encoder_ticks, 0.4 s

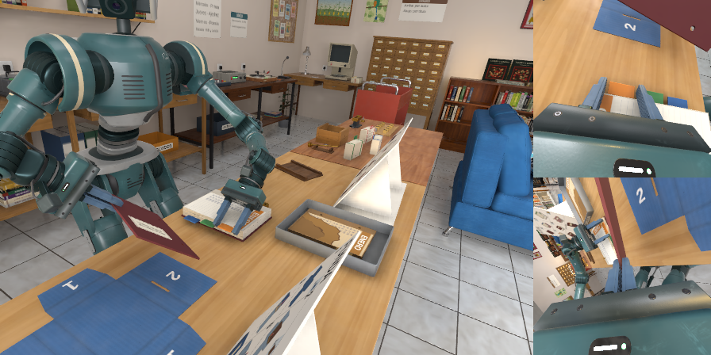R joints -9 42 29 118 -84 96 35, 351 -309 156, 26 72 -64, -21 -61 -77, 3. L joints 48 18 -65 80 -95 54 -50, 472 -80 35, -1 -76 -64, -100 1 0, 52. Torso joints 399. Base. Camera 896 -668 493, -44 81 -40, 86 50 8
1942,2522,2379,3393,1089,3137,2441,3,2590,2253,1313,2958,967,2659,1484,52,399,0,0,2048

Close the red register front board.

1948,2514,2363,3393,1092,3130,2436,0,2595,2257,1314,2969,966,2663,1494,52,399,0,0,2048
